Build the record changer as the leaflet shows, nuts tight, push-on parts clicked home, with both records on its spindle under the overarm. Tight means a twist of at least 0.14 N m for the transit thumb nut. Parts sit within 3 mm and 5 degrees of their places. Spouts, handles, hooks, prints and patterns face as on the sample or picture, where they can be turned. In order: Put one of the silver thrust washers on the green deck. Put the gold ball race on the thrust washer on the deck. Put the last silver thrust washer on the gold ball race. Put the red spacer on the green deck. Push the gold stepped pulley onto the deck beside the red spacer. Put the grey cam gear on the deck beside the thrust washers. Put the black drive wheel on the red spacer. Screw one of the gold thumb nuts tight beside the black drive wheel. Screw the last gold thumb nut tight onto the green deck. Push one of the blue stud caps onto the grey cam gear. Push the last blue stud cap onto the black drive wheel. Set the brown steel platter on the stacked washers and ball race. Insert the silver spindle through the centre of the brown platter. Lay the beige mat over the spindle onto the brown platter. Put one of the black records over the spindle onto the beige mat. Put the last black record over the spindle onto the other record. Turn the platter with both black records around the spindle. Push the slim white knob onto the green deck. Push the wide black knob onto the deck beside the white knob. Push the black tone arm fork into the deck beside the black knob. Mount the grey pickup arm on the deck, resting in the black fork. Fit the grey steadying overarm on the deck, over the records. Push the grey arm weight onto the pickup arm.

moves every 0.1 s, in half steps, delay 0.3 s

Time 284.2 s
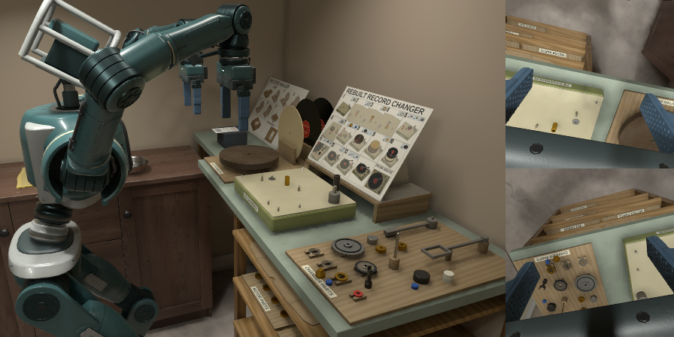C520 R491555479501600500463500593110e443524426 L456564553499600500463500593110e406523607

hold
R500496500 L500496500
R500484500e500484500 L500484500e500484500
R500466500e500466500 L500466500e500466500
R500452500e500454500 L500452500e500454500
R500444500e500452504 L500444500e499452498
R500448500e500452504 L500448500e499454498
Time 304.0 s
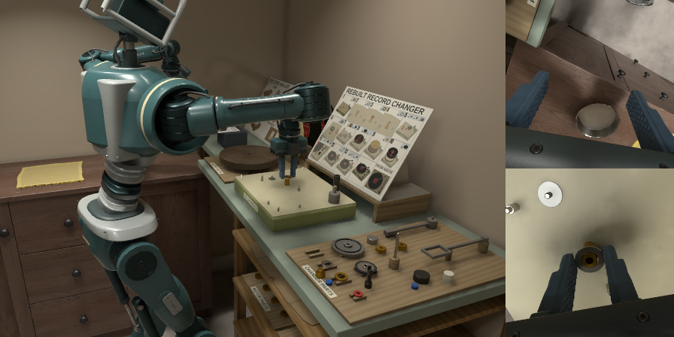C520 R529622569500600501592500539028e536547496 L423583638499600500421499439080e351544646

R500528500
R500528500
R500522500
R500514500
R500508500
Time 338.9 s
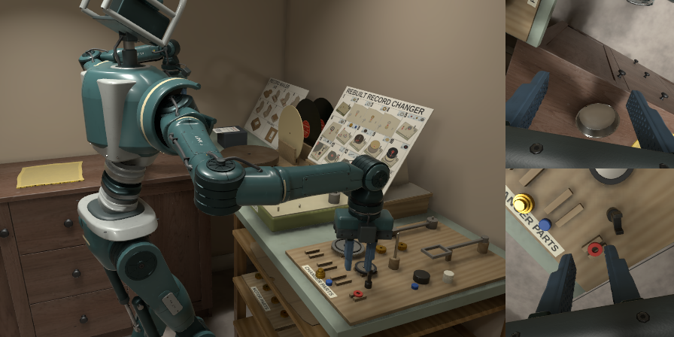C520 R559627440500600501600500498031e488568417 L423583638499600500421499439080e351544646

R500502500500502500500
hold
hold
R500512500500500500495
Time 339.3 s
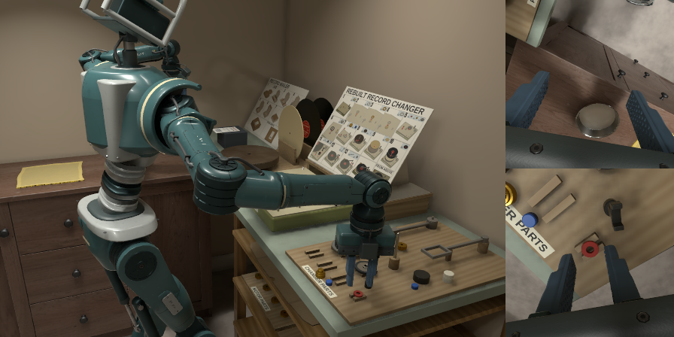C520 R559632438500600500600500498031e488568417 L423583638499600500421499439080e351544646

R500524500
R499528498
R502526499e503506503
R500520500
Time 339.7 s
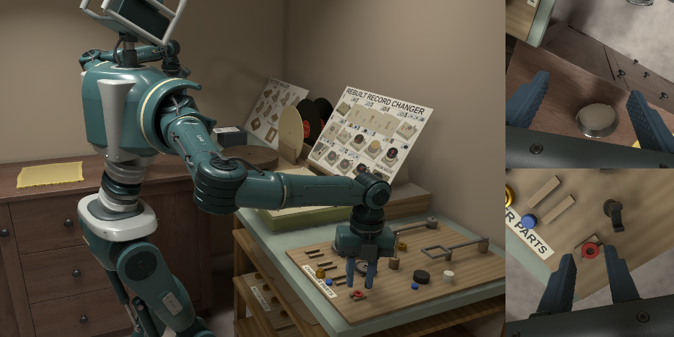C520 R559633438500600501600500498030e488567417 L423583638499600500421499439080e351544646

R500512500
hold
hold
R500502500500500500474
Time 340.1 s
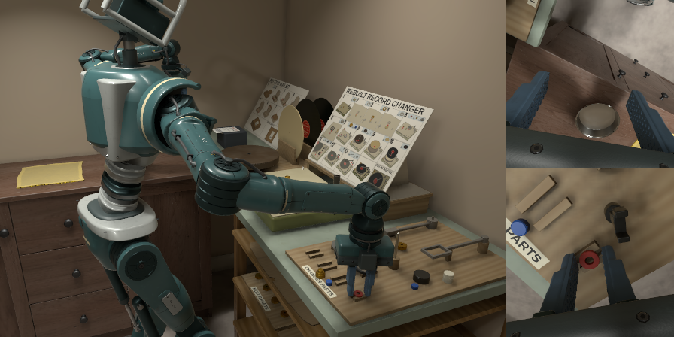C520 R560638438500600501600500498026e489568418 L424583638499600500421499439080e351544646

hold
hold
hold
hold
hold
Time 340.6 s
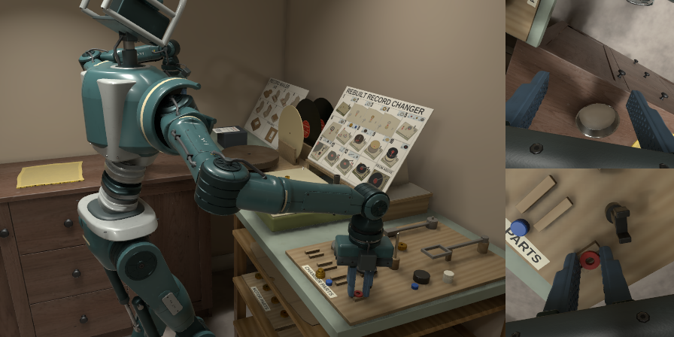C520 R559638438501600500600499498021e489568418 L423583638499600500421499439080e351544646

R497482508
R493460520
R484436544500504500500
R476426567500506500500e497500499
R468444588500508500500e505500502
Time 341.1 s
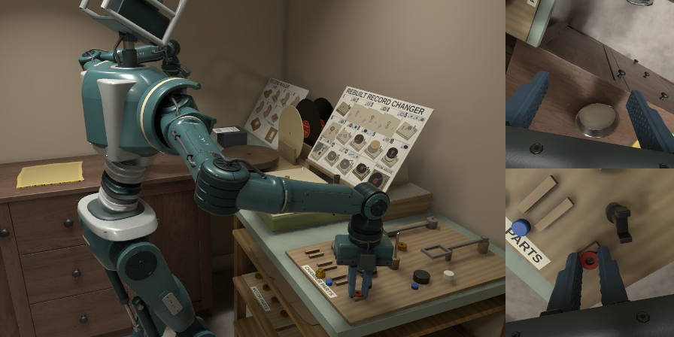C520 R559637438501600501600499498017e488568418 L424583638499600500421499439080e351544645

R462470601501508502500e516498506
R459490609501508502500e526492511
R458496611501508502500e537486515
R457500609500510500500e545478520
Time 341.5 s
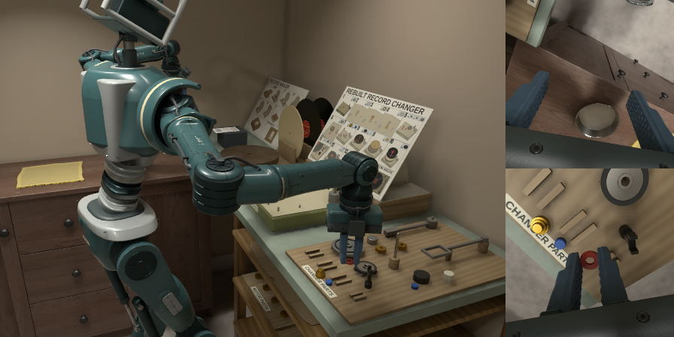C520 R555624451501600500600499494017e487568417 L423583638499600500421499439080e351544646

R458500611500510500500e551478524
R458500611500508500500
R460500610503510501500
R458500611503510501500
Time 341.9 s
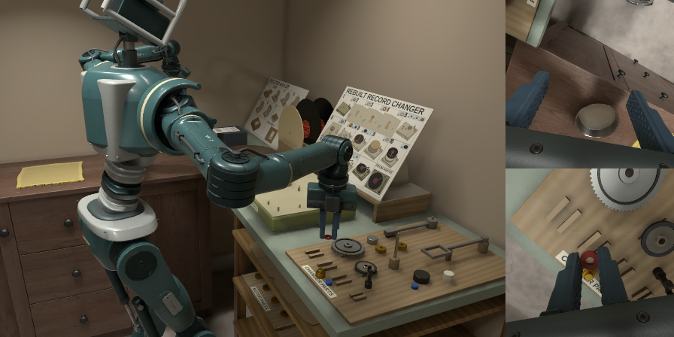C520 R546623474501600500599499488017e495565420 L423584638499600500421499439080e351544646

R458498611503510501500
R458498611500508500500
R458498611500510500500
R458496611500510500500
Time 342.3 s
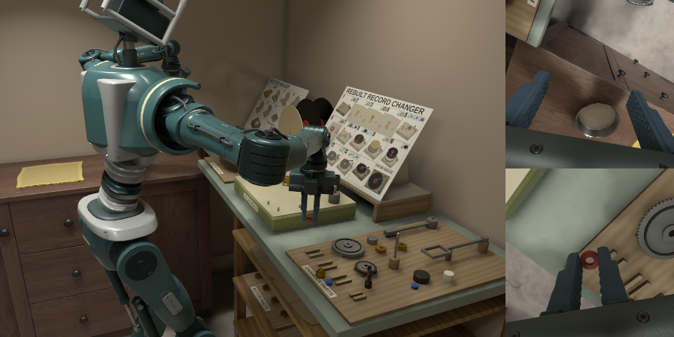C520 R538623497500600500598500481017e509557429 L424583638499600500421499439080e351544646

R460496610502510499500
R461496612502510499500
R461496612503510501500
R458494611503508501500
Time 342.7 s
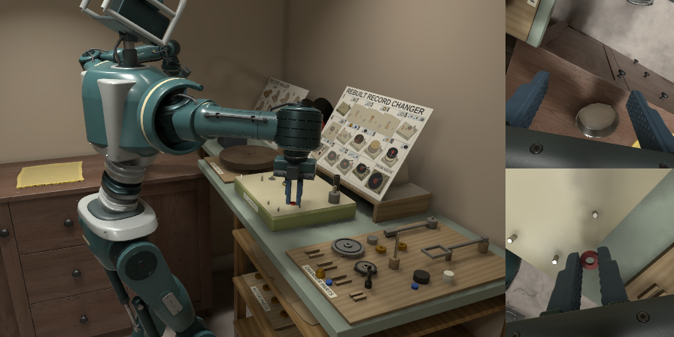C520 R529622521500600500597499475017e525548449 L424583638499600500421499439080e351544646

R458496611500508500500
R458496611500510500500e508486627
R460496610502510499500
R461494608502508499500
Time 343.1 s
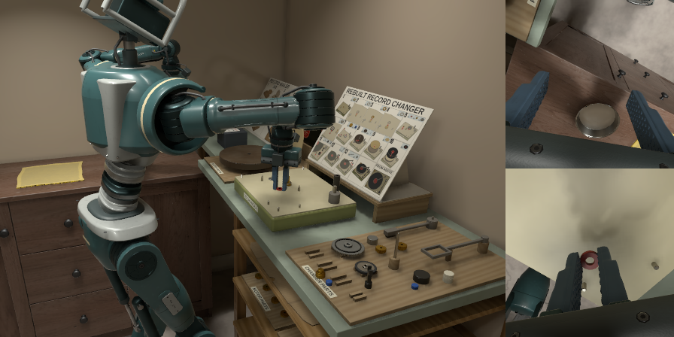C520 R522622541500600500595500469017e534545474 L424583638499600500421499439080e351544646

R463494596500508500500
R476496567
R488498533
hold
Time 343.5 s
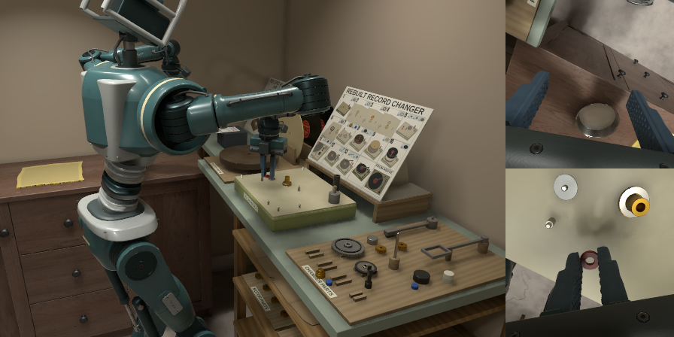C520 R512621568500600500593500462017e535543500 L423583638499600500421499439080e351544646

hold
hold
hold
R502512499
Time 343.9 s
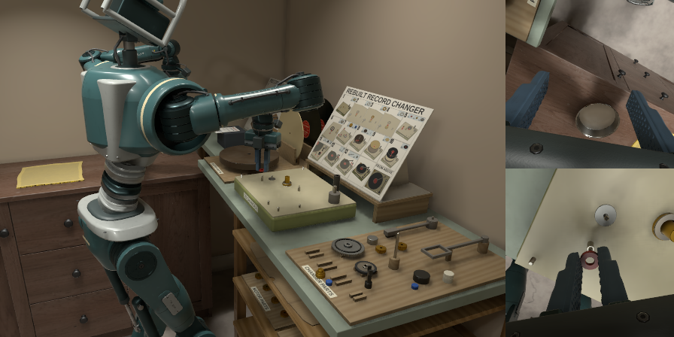C520 R509620577500600500592500460017e533543509 L423583638499600500421499439080e351544646

R502522499
R500526500
R501520502
R501516502
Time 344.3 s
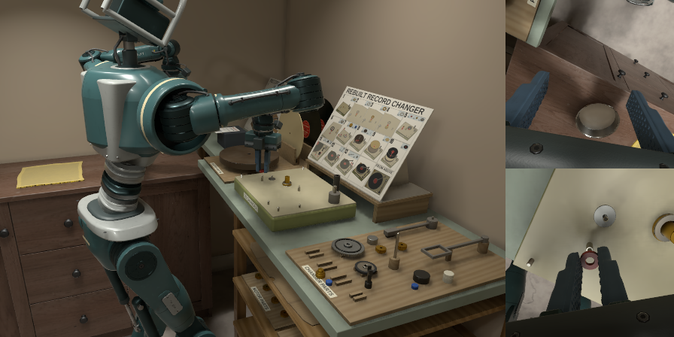C520 R509622577500600500592500460017e533544509 L423583638499600500421499439080e351544646

R500514500
hold
hold
R500500500
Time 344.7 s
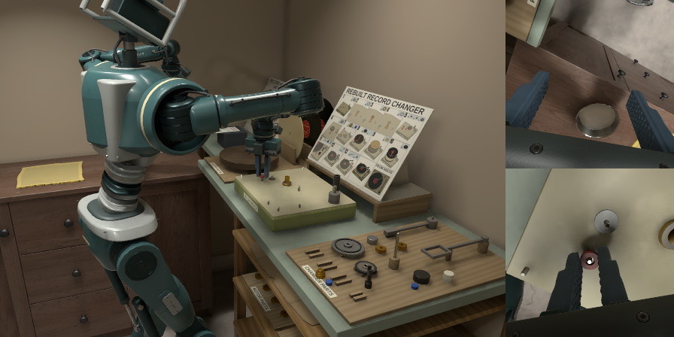C520 R509626577500600500592500460017e533546510 L423583638499600500421499439080e351544646

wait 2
R500506500
R500512500
R500514500
R500514500
hold
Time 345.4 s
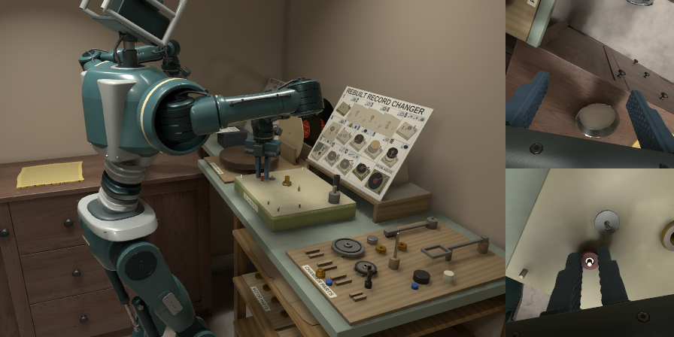C520 R509627577500600500592500460017e533547510 L423583638499600500421499439080e351544646

R500504500
hold
hold
R500504500500500500511
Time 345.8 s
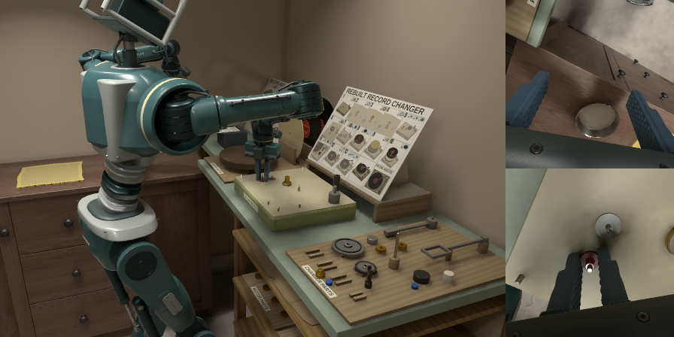C520 R509629577500600500592500460017e533548510 L423583638499600500421499439080e351544646

hold
hold
hold
R496492495
R500472485500498500500
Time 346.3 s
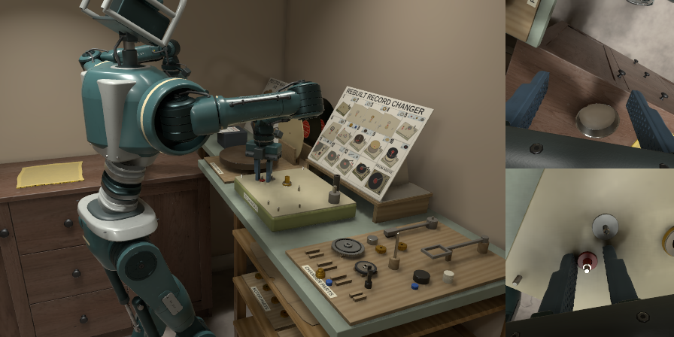C520 R510629577500600501592500460028e533548510 L424583638499600500421499439080e351544646

R511460460500494500500
R522468423500488500500e513472418
R530484396500484500500
R532494386500482500500
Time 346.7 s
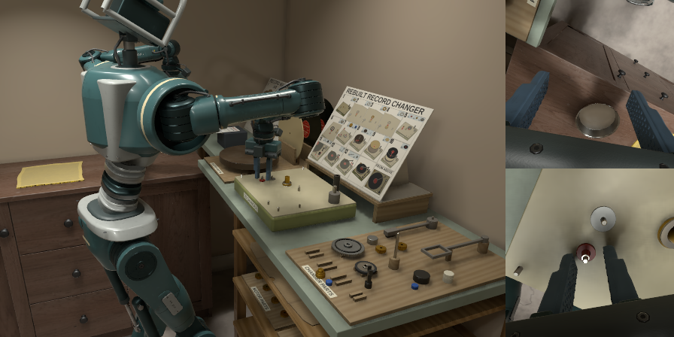C520 R510625575500600501592500461028e533547509 L423584638499600499421499439080e351544645

R532498386500480500506
R532500386498480501500
R534500386498482501500
R534500386498482501500e465514371
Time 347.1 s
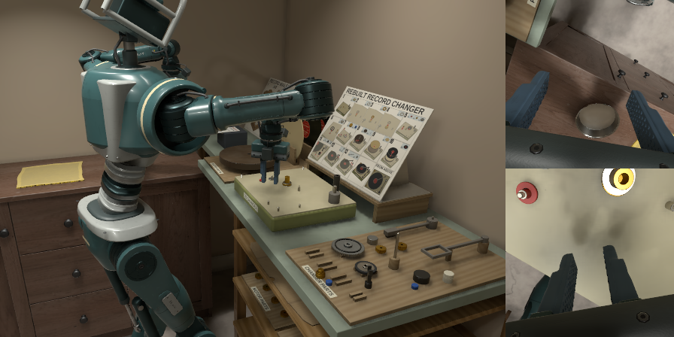C520 R515622553501600501596500472029e536544488 L424583638499600500421499439080e351544645

R532500386500482500500e450516373
R531500389500482500500
R532502386498482501500
R532502386498482501500
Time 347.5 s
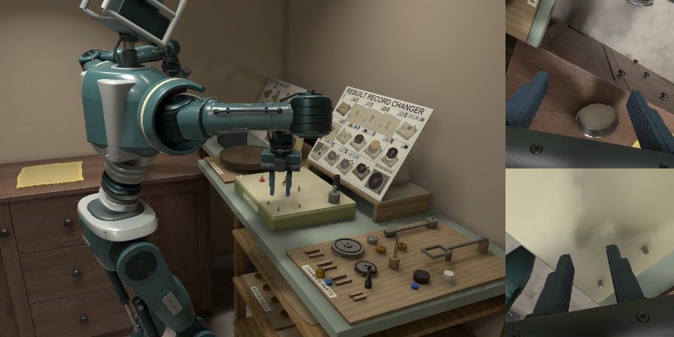C520 R522622532500600501599500484034e531546460 L424583638499600500421499439080e351544646

R533502384497480499500
R534500386499480498500
R534500386500482500500
R534500386498482501500
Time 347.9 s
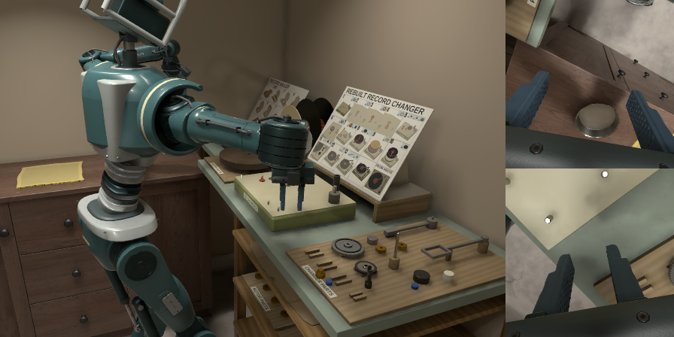C520 R529622506500600501600500499034e516554435 L424583638499600500421499439080e351544646

R535500387497482499500e418536461
R535500387497480499500e424536469
R531510393500482500500
R527528406500484500500
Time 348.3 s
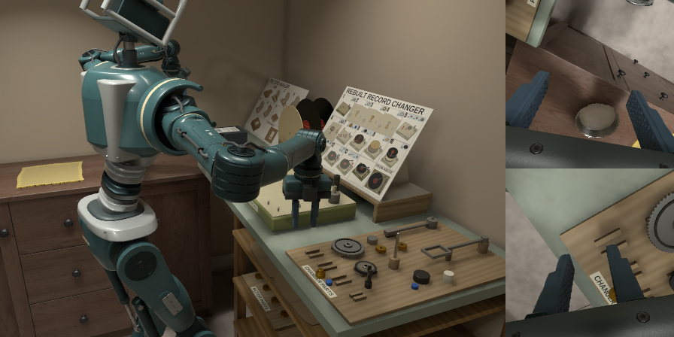C520 R535622481500600501599500512034e495563420 L423583638499600500421499439080e351544646

R520538430499488498500
R511538460
R505524485498498501500
R501510497
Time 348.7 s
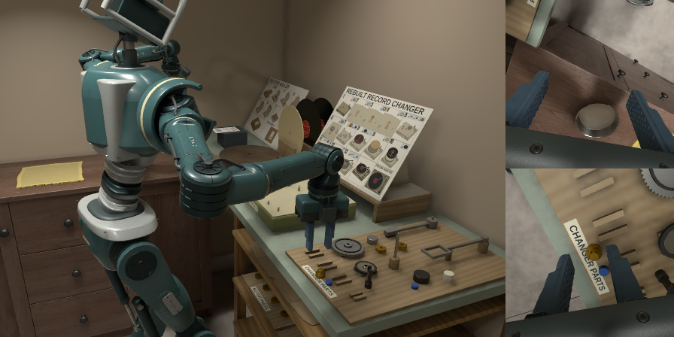C520 R541626460500600501597500524034e482568415 L423583638499600500421499439080e351544645

R501502502
hold
hold
hold
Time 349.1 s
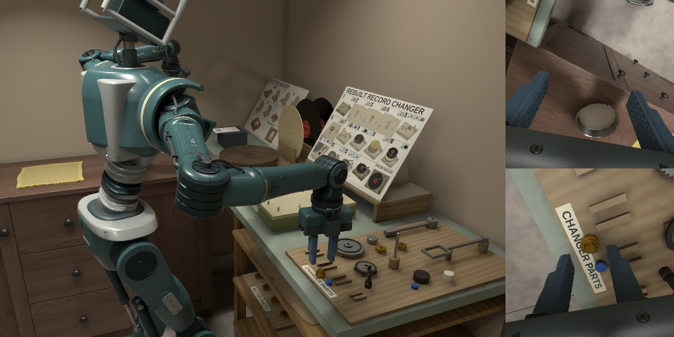C520 R542630457500600500597500526034e480568415 L424583638499600500421499439080e351544645

R500516500e497504499
R500530500e500504500
R501540497e503504501
R502540499e505504502
R500530500e505502502
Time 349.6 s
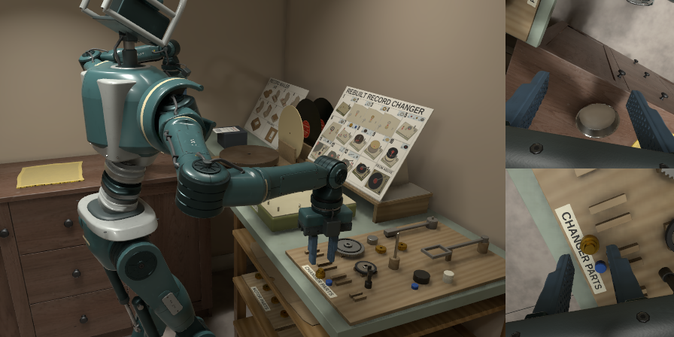C520 R542632457500600500597500526034e481568415 L423583638499600500421499439080e351544646

R500518500
hold
hold
hold
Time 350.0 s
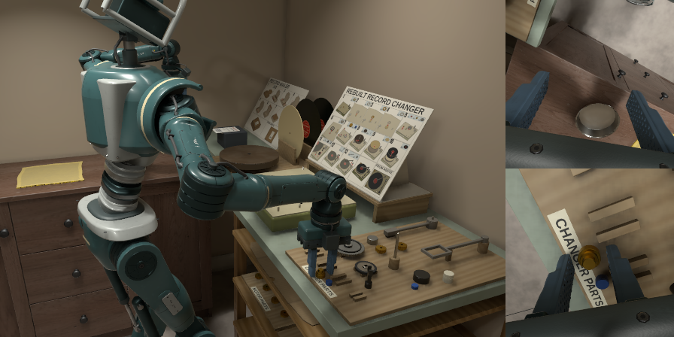C520 R542639457500600500597500526034e482569415 L424583638499600500421499439080e351544646

R500500500500500500466
hold
hold
hold
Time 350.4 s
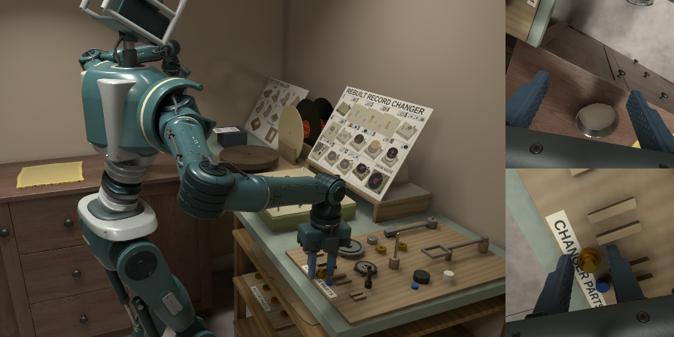C520 R542640457500600500597500526034e482569415 L424583638499600500421499439080e351544646

hold
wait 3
R498480510
R495456519500502500500
R492432538500504500500
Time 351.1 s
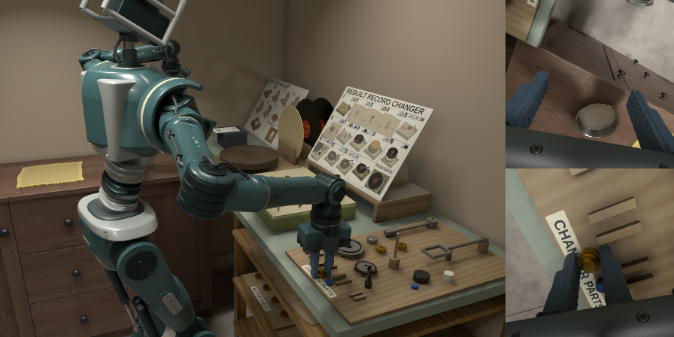C520 R542640457500600500597500526022e482569415 L423583638499600500421499439080e351544646

R489416555500506500500e518498506
R484418574500508500500e533496510
R482430586500512500500e552488519
R479456598500512500500e565476525
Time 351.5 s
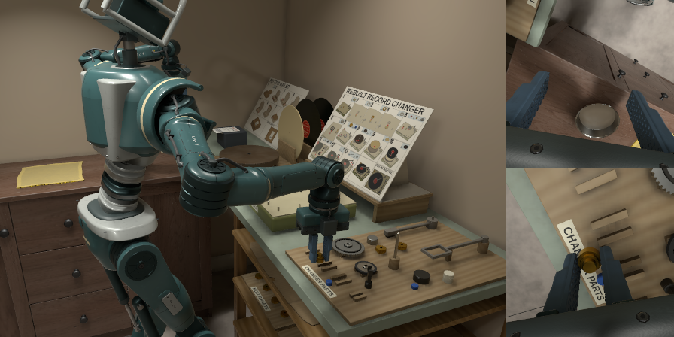C520 R541630462500600500597499524022e482568415 L423583638499600500421499439080e351544646

R479476609500514500500e581466537
R476492612501514502500
R476498612501514502500
R477500614502514499500
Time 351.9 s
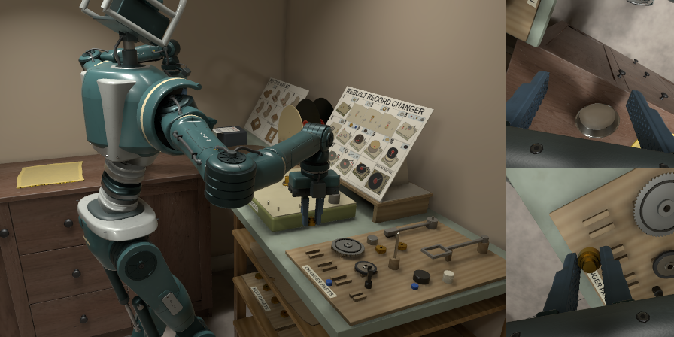C520 R537617481501600500599499516022e492565419 L423583638499600500421499439080e351544646

R477502614502514499500
R476500612502514499500e581450594
R477500614500514500500e577448609
R477498614500514500500
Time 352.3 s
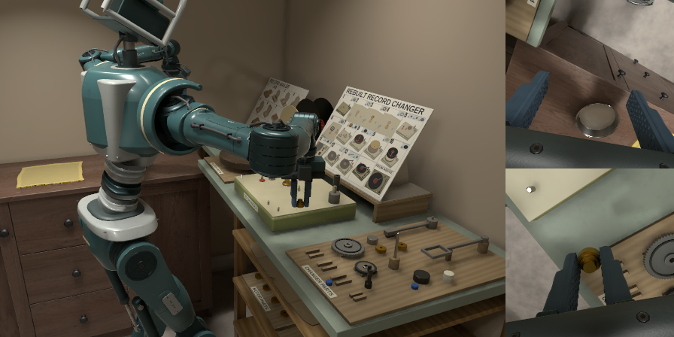C520 R533617505501600500600499506022e511556431 L424583638499600500421499439080e351544646

R477500614503514501500
R477500614503514501500
R477500614502514499500
R477500614502514499500e521482621
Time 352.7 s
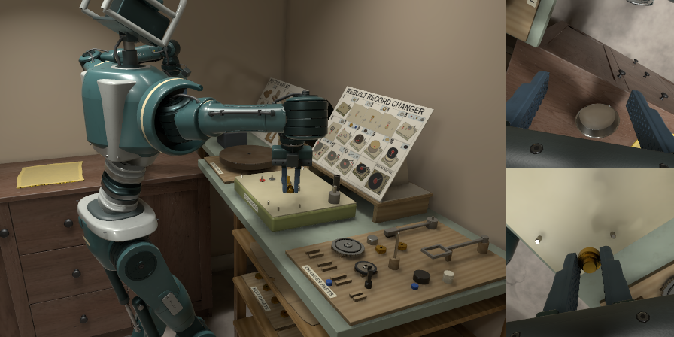C520 R528617529500600499600500496022e527546453 L423584638499600500421499439080e351544646

R477500614502514499500e510484622
R479498613502514499500
R478500612500514500500
R479508604500514500500
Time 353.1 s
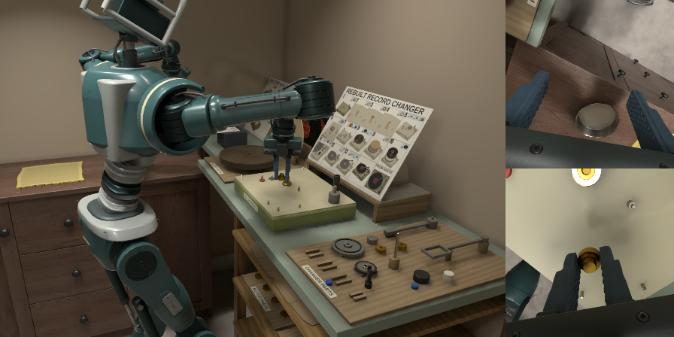C520 R523617550500600500599500488022e535542479 L424583638499600500421499439080e351544646

R480516591502512499500
R488522559
R496524526
R501516506
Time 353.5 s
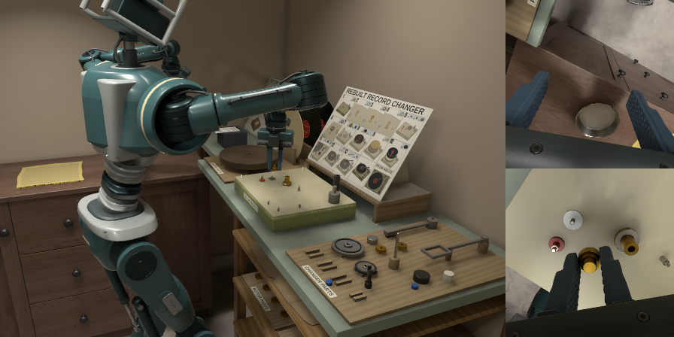C520 R518618576500600500597500476021e534541503 L423583638499600500421499439080e351544646

hold
hold
hold
R501510497
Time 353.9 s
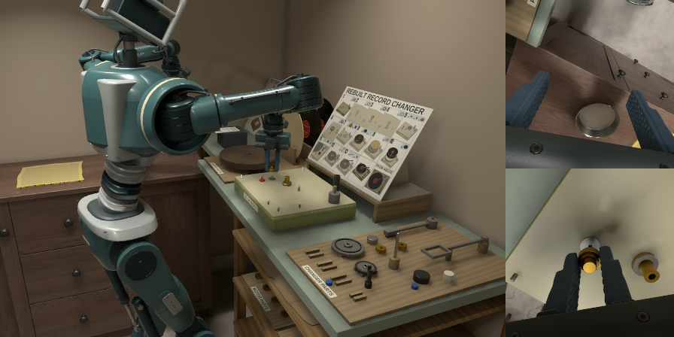C520 R517622581500600501597500475021e532544511 L424583638499600500421499439080e351544646

R501522497
R502526499
R500522500
R500518500
R500518500
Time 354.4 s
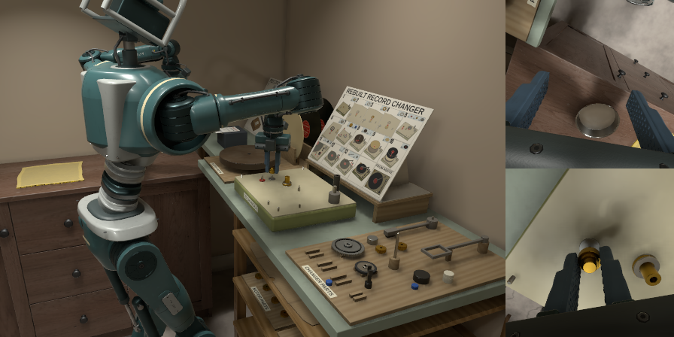C520 R517624581501600501597500475021e533546511 L423583638499600500421499439080e351544646

R500520500
hold
hold
R499514498
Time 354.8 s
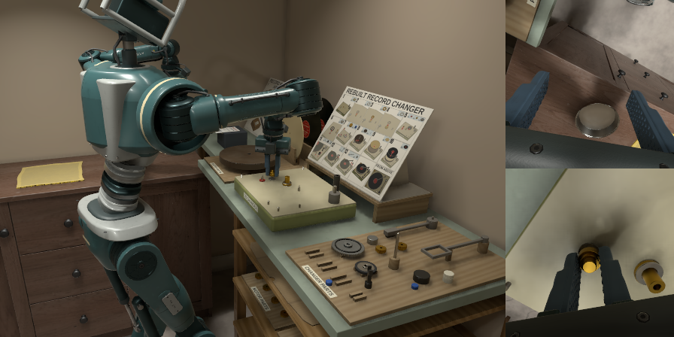C520 R518626581501600501597499475020e533547511 L423583638499600500421499439080e351544646

R499508498
R499498498
R499490498
R500484500
